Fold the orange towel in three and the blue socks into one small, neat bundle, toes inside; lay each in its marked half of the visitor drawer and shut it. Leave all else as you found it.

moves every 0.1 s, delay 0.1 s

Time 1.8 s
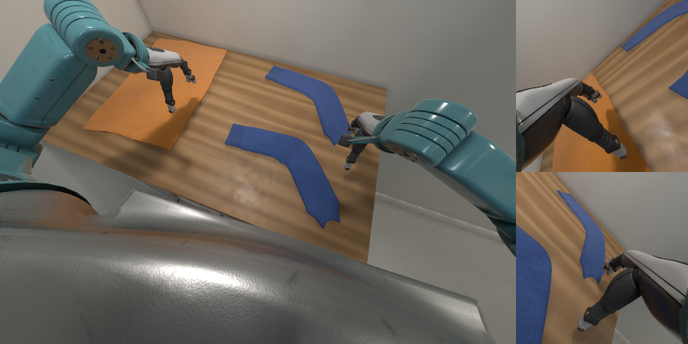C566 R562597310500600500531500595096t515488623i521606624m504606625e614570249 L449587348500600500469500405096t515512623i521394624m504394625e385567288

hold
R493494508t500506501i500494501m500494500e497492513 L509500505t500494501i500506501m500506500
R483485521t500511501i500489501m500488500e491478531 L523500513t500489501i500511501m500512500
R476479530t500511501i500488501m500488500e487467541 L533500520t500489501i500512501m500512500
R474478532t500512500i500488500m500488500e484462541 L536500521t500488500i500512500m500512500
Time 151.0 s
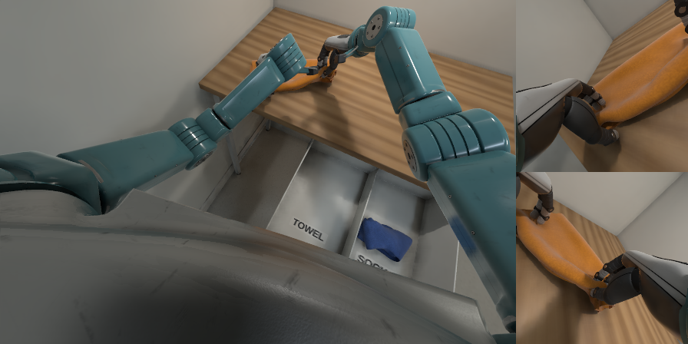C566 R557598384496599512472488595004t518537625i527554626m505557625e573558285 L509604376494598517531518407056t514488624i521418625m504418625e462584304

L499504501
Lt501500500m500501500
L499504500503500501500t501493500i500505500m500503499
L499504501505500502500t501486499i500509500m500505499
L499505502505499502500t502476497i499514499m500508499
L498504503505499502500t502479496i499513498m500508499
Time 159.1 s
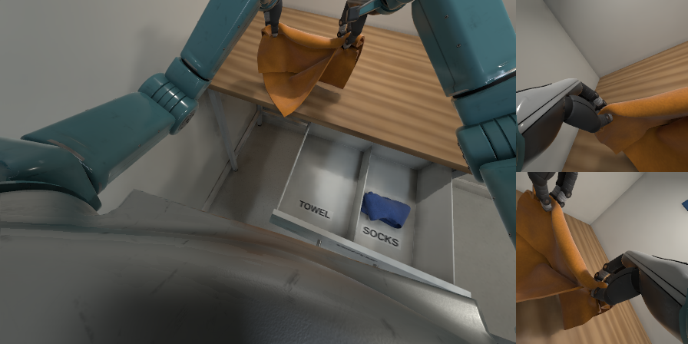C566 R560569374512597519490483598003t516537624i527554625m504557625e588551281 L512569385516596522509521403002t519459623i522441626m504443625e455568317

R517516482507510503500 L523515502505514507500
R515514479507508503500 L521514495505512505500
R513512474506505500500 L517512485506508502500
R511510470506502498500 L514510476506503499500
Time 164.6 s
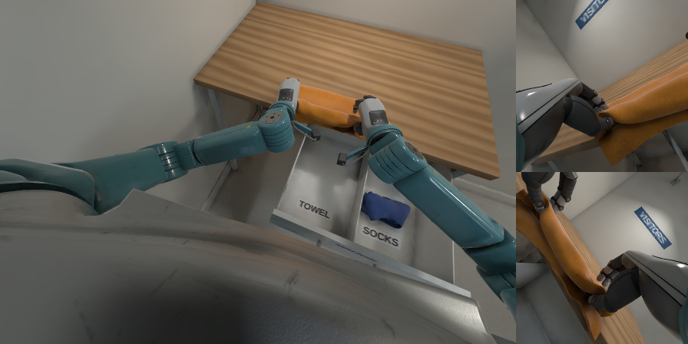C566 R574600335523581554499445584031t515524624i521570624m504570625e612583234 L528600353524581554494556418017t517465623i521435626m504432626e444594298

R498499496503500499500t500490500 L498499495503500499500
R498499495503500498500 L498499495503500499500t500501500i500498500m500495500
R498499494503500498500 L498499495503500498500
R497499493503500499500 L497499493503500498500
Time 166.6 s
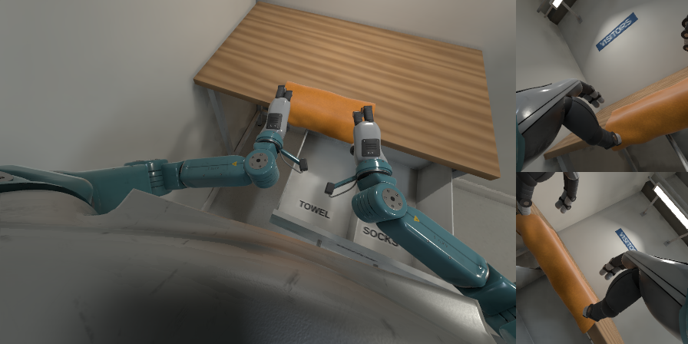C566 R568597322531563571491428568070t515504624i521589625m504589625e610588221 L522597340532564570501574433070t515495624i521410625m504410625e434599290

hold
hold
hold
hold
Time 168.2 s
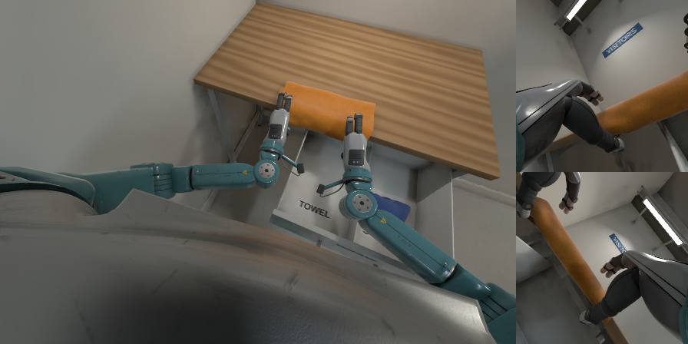C566 R571608327535549580487418556085t515496624i521596625m504596625e604593219 L525608347535549580507584446085t515504624i521404625m504404625e437600288

R506507513503500499500 L505507513503500499500
R506506513 L505506513e508496507
R505505512502500499500 L505506512502500499500
R503503508 L503503508
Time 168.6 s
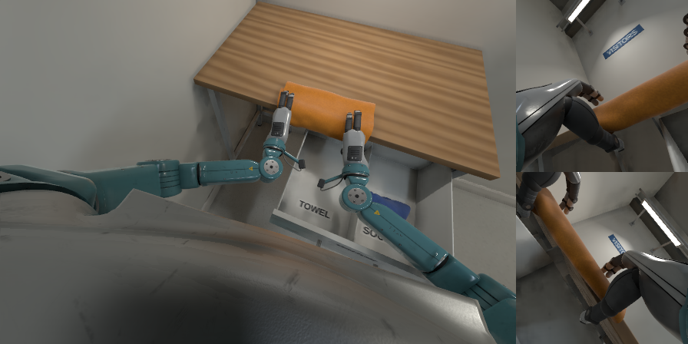C566 R573611333536546581485417553085t515496624i521596625m504596625e603593223 L528611353535545582508586449085t515504624i521404625m504404625e441599290

hold
L500500500
hold
hold
R500499499t500506500i500495500m500494500 L500498499t500494500i500506500m500505500
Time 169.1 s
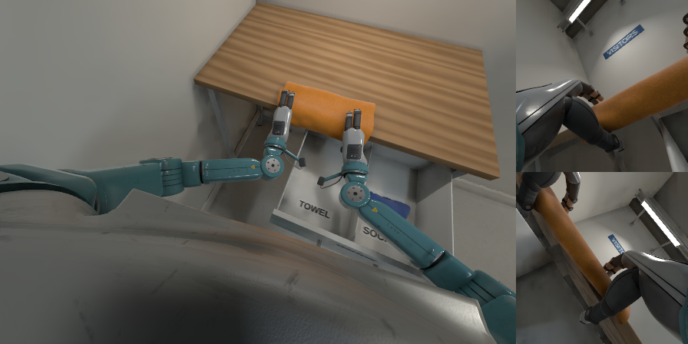C566 R574612335536545582485416552085t515496624i521596625m504596625e602594224 L528611354536544582509586450085t515504624i521404625m504404625e442599291

R500497498t500512500i500489500m500489500 L500497498t500488500i500512500m500511500
R500495498t500512500i500488500m500488500 L499496498t500488500i500513500m500512500
R500495499501500499500t500511500i500489500m500488500 L499496499t500488500i500512500m500512500
R499496499t500501500i500499500m501500500 L499495499501501500500t500490500i500505500m500505500
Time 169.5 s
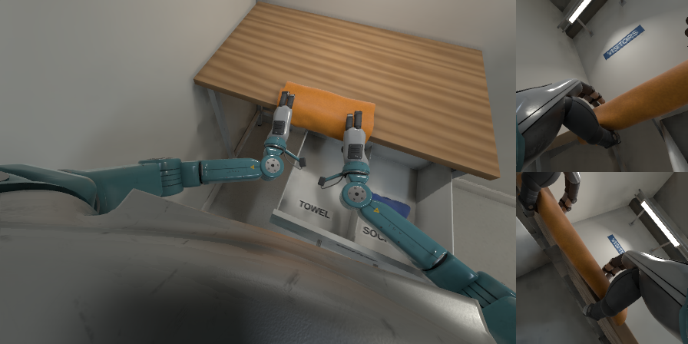C566 R574610334536545582485416552062t515508624i521585625m504585625e603594224 L528610354536544582509586450062t515492624i521416625m504415625e442599291

R499496498t501508500i500495500m500498500 L500496499t500496500i500505500m500505500
R499495498t501518498i500489499m500494499 L500496498t500497500m500504500
R500495499501500500500t502528495i499482497m500489498 L500495498t500498500i500503500m500502500
R499495499t501523495i500484497m500489498 L499496499t501486498i500509499m500505499
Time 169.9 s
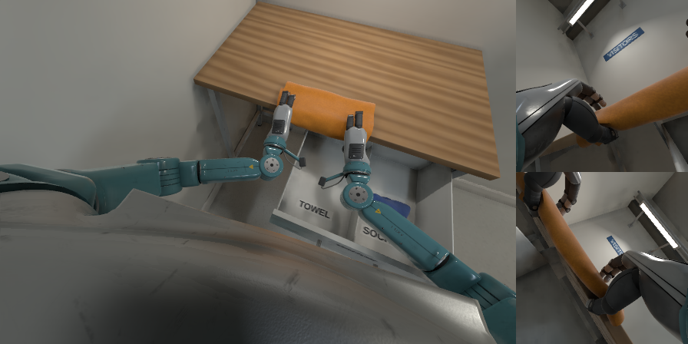C566 R573609333537544582484416552043t516519624i521575625m504579625e603593223 L528608353536544582508587451049t515486624i521422625m504421625e441599291

R500494499i500489498m500491499 L499496499501500499500t500499500i500501500m500501500
R499492499t500513498i500496500m500495500 L499496498
R498491499502500499500t499510499i500499501m500498501 L499495498
R498491498t498510499i500501501 L499495498i500498500
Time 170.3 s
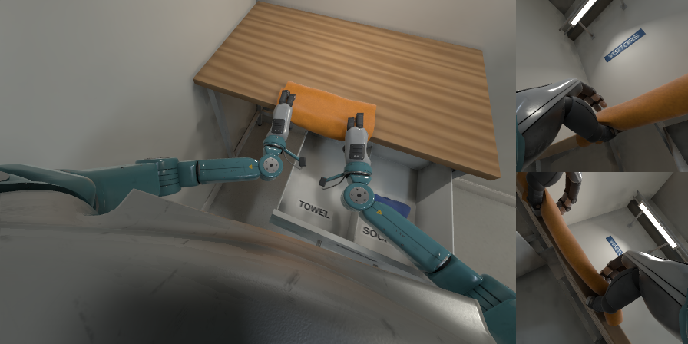C566 R573608333536543582484416551033t518519625i521565624m504569623e603593223 L528606352537543583509587451045t515483624i521424625m504423625e440599290

R498491497t497510498m500500501 L499495498
R498491497i500501501 L499497499501500500500
R501499499t498501500i500507501m500504501
Rt499491501i500511501m500508501
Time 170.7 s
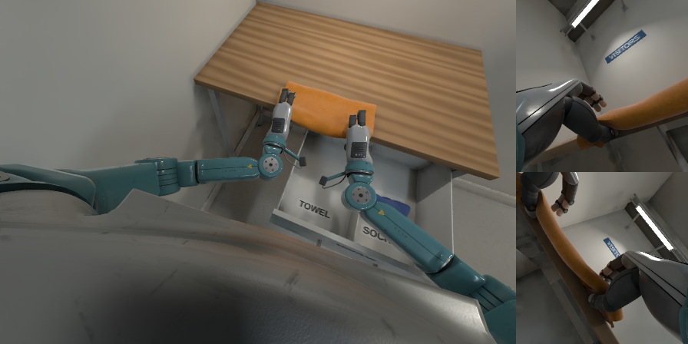C566 R573604332537542583484415550027t516526623i521567625m504569625e604593223 L527605352537542583509587452047t515484624i521423625m504423625e440599291

Rt499488501
R500502500m500505500
Rt500497500
R500500500t501500500 L500500500
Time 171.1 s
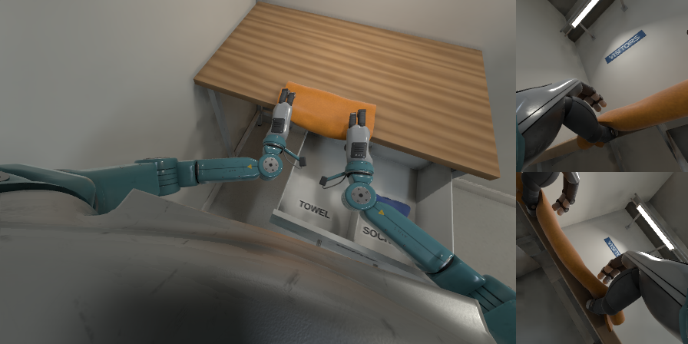C566 R573605332537542583484415550047t515515624i521577626m504577625e604593223 L527605352537542583509587452047t515484624i521423625m504423625e440598291

Rt501501500
hold
Rt500503500i500497500m500498500 Lt500497500i500502500m500502500
R500497499t500505500i500494500m500495500 L500497500t500495500i500505500m500505500
R499493499t500505500 L499493499t500495500m500505500
R499491499t500505500m500496500 L499490499t500498500i500501500m500501500
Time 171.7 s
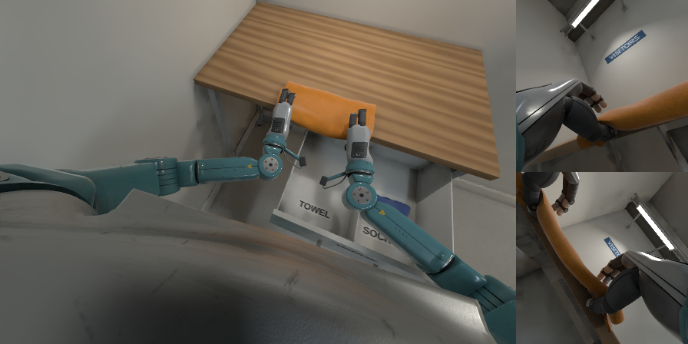C566 R573604332537542583484415550042t515518624i521575626m504575625e604593223 L527605352537542583509587452043t515482625i521425625m504425625e440598291

R499492499t500506499i500496499 L499491499t500490498i500505499m500503499
R500494502t500501500i500499500 L501493502t500499500i500500501m500501500
R502495504t499500500 L502495504t500491498i500506499m500504499
R503497506i500502500 L503497506t500502500i500499500m500500501
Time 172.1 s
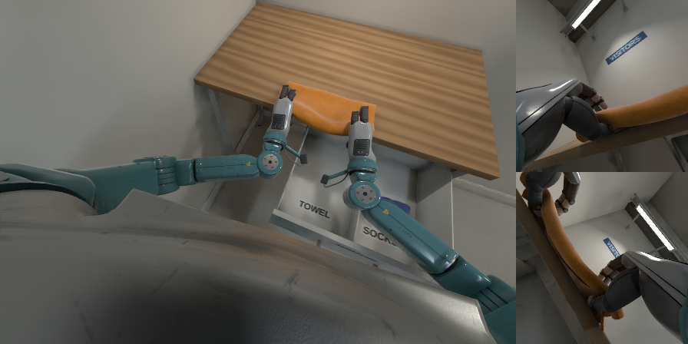C566 R573601333537542583484415550033t516523624i521570625m504571625e605592223 L527601352537542583509587452033t515476624i521429625m504428625e439598291

R503499507t500501500i500497500m500498500 L503499506t500500501i500502500m500501500
Rt500505500i500495500m500495500 L502500504t500499501i500503500m500504500
R500501502 L500501502m500505500
R500502499t500504500i500495500m500495500 L500502500t500495500i500504500m500505500
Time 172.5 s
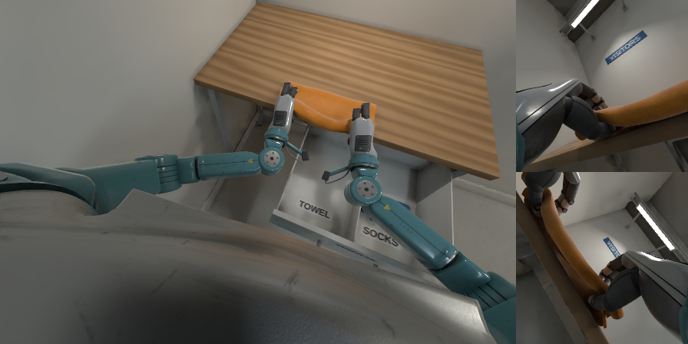C566 R574600335537542583484415550030t515524624i521568626m504569625e604592224 L528600354537542583509587452030t515476624i521431625m504430625e440598292

R500503499499500500500t500504500i500494500m500495500 L499502499499500500500t500495500i500503500m500505500
R499503499t500504500i500494500m500495500 L499503498i500503501m500505500
R499503499t500504500i500494500m500495500 L499503499t500496500i500504500m500505500
R499503499t500504500i500494500m500495500 L500503499t500496500i500504500m500505500
